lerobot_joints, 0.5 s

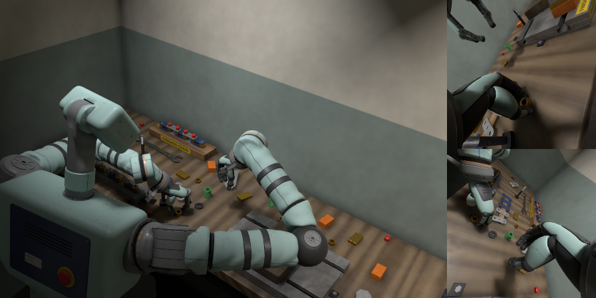R joints 66 77 -25 123 121 -88 33, 472 -186 126, 0 0 -100, 58 81 0, 26, tips 13 20 104, 17 59 105, 4 58 105. L joints 86 31 -65 126 79 -105 100, 402 -66 13, 0 0 -100, -77 64 0, 14, tips 12 -25 105, 18 -52 106, 3 -52 105. Torso joints 146. Base. Camera -497 -643 942, 75 37 -55, 46 -89 4
{"right_j1.pos": 66.2, "right_j2.pos": 76.5, "right_j3.pos": -25.1, "right_j4.pos": 122.8, "right_j5.pos": 120.9, "right_j6.pos": -88.4, "right_j7.pos": 32.9, "right_grip.pos": 32, "right_thumb_x.pos": 12.5, "right_thumb_y.pos": 19.9, "right_thumb_z.pos": 104.4, "right_index_x.pos": 17.3, "right_index_y.pos": 58.8, "right_index_z.pos": 105.2, "right_middle_x.pos": 3.7, "right_middle_y.pos": 58.1, "right_middle_z.pos": 104.9, "left_j1.pos": 86.4, "left_j2.pos": 31.1, "left_j3.pos": -65.1, "left_j4.pos": 125.9, "left_j5.pos": 79.4, "left_j6.pos": -105.2, "left_j7.pos": 100.4, "left_grip.pos": 17, "left_thumb_x.pos": 12.2, "left_thumb_y.pos": -25.4, "left_thumb_z.pos": 104.7, "left_index_x.pos": 18.3, "left_index_y.pos": -51.9, "left_index_z.pos": 105.9, "left_middle_x.pos": 3.2, "left_middle_y.pos": -51.8, "left_middle_z.pos": 105.0, "t1.pos": 146.1, "forward.pos": 0.0, "left.pos": 0.0, "turn_left.pos": 0.0}

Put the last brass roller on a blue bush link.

{"right_j1.pos": 66.2, "right_j2.pos": 76.6, "right_j3.pos": -25.1, "right_j4.pos": 122.9, "right_j5.pos": 120.9, "right_j6.pos": -88.4, "right_j7.pos": 32.9, "right_grip.pos": 32, "right_thumb_x.pos": 12.4, "right_thumb_y.pos": 20.1, "right_thumb_z.pos": 104.4, "right_index_x.pos": 17.3, "right_index_y.pos": 58.7, "right_index_z.pos": 105.2, "right_middle_x.pos": 3.7, "right_middle_y.pos": 58.1, "right_middle_z.pos": 104.9, "left_j1.pos": 90.4, "left_j2.pos": 32.3, "left_j3.pos": -62.8, "left_j4.pos": 126.3, "left_j5.pos": 85.1, "left_j6.pos": -106.1, "left_j7.pos": 101.0, "left_grip.pos": 0, "left_thumb_x.pos": 13.9, "left_thumb_y.pos": -36.4, "left_thumb_z.pos": 101.5, "left_index_x.pos": 17.3, "left_index_y.pos": -43.9, "left_index_z.pos": 102.9, "left_middle_x.pos": 4.0, "left_middle_y.pos": -49.3, "left_middle_z.pos": 104.3, "t1.pos": 146.2, "forward.pos": -0.1, "left.pos": 0.0, "turn_left.pos": 0.0}
